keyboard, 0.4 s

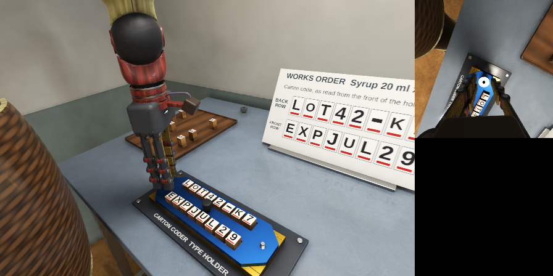R -118 306 399, -1 100 0, 25 0 97, 36. Base. Camera 370, -4 49 87, 100 9 0

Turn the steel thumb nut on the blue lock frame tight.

> a1 r1 q19 x36
